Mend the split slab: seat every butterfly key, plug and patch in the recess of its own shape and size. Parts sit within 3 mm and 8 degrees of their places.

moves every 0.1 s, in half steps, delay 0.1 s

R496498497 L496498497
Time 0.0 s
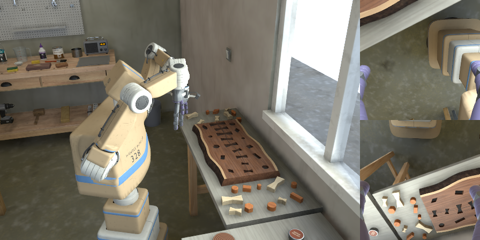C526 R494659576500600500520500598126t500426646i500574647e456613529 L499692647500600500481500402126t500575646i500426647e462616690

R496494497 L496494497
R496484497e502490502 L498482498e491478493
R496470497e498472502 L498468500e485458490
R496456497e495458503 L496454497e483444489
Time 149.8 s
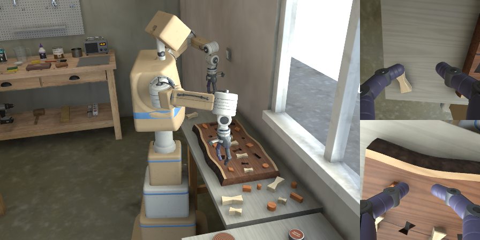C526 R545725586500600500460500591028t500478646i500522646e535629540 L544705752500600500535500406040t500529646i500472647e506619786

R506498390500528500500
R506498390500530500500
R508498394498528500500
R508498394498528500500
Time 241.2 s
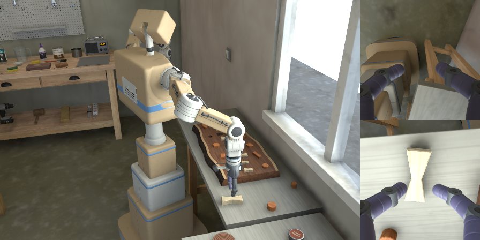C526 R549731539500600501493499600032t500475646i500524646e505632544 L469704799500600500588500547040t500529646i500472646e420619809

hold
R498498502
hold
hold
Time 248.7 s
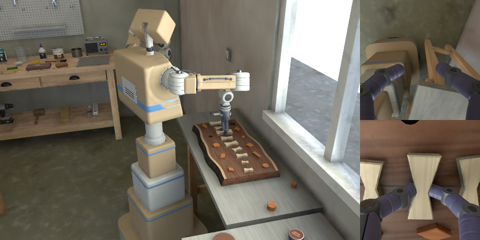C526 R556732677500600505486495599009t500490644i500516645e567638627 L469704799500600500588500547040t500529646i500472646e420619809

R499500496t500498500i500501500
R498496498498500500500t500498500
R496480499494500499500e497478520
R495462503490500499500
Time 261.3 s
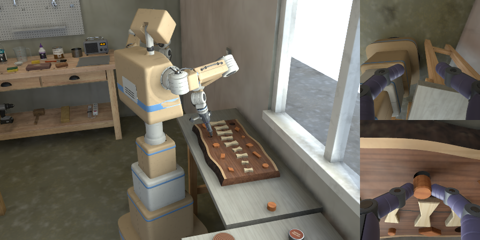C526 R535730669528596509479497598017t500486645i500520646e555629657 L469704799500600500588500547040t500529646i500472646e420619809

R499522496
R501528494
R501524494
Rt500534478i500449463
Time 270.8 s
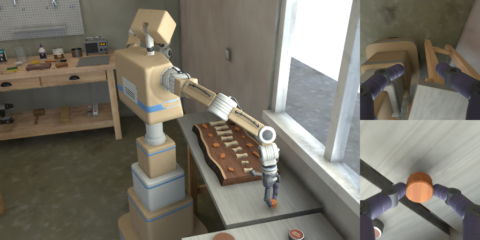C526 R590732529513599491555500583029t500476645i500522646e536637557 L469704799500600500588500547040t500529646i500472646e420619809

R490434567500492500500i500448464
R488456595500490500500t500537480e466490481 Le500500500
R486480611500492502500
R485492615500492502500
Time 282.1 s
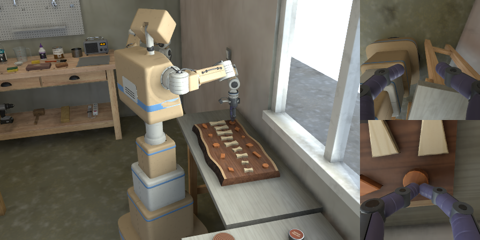C526 R572728708500600500474500596000t500492645i500505646e552634662 L469704799500600500588500547040t500529646i500472646e420619809

R497496495500400500500
R499496496500398500500i500497499e495498507
R499498496500398500500i500497499
R499500496500404500500e495506507
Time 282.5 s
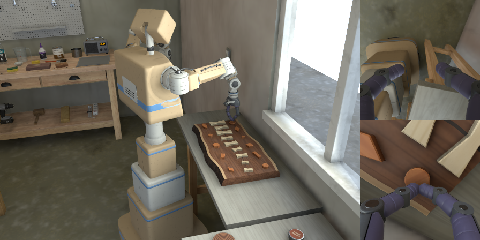C526 R572728708500600500417500556000t500492645i500506646e551632663 L469704799500600500588500547040t500529646i500472646e420619809

R499512496500436498500
R497524495
R499528496500496500500
R497532495t500506498i500491497
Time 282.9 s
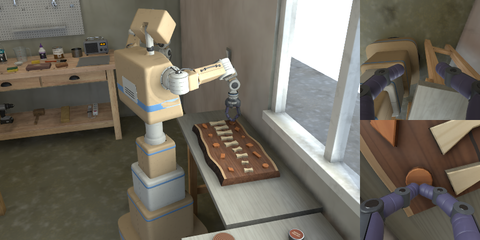C526 R572729709501600501405501530000t500492645i500505645e551633663 L469704799500600500588500547040t500529646i500472646e420619809

Rt500510496i500486494e491534509
Rt500510497i500485494
Rt500510497
R493526493t500510497i500485494
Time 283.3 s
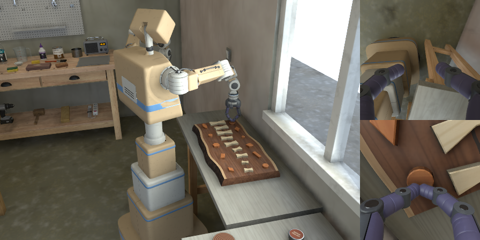C526 R573730709501600500405501531000t500494644i500505645e550635664 L469704799500600500588500547040t500529646i500472646e421619809

R493522493
R493502493t500501500i500495498
R493478493t500485502i500514502
R495454493t500474502i500526502
R493436491t500476501i500527501
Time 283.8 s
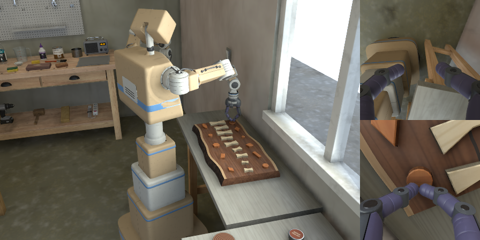C526 R572726709500600500405500531018t500481646i500515646e552632662 L469705799500600500588501547040t500529646i500472646e420619809

R479430481
R466426471
R450428458i500503500
R439436448
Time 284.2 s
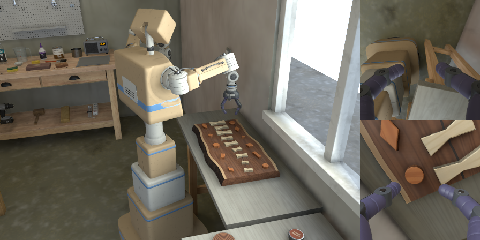C526 R566712704501600501405500531050t500467646i500533646e556621654 L469704799500600500588500547040t500529646i500472646e420619809

R434446444e516450450
R435458446e506448460
R450472456
R466482471
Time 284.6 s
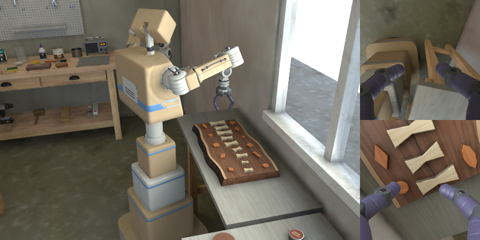C526 R554703694501600501405501531050t500466646i500533647e559612644 L469704799500600500588500547040t500529646i500472646e420619809

R484490485
R493496493
hold
hold
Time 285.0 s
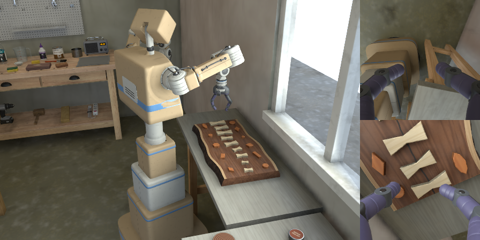C526 R552702693500600500405500531050t500466646i500533647e559611643 L469704799500600500588500547040t500529646i500472646e420619809

R499498496
hold
hold
hold
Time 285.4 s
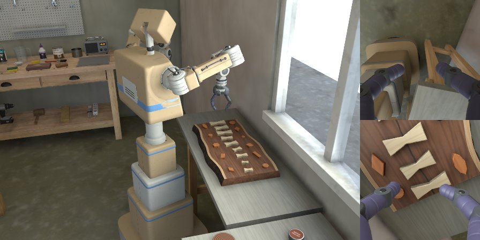C526 R552702693500600500405500531050t500466646i500533647e559611643 L469704799500600500588500547040t500529646i500472646e420619809

hold
hold
hold
hold
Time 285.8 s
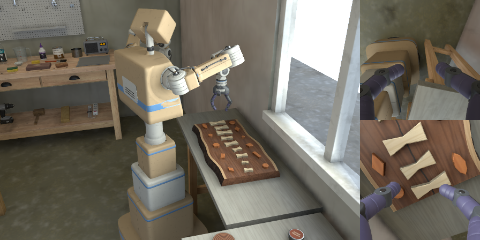C526 R552702693500600500405500531050t500466646i500533647e559611643 L469704799500600500588500547040t500529646i500472646e420619809

done
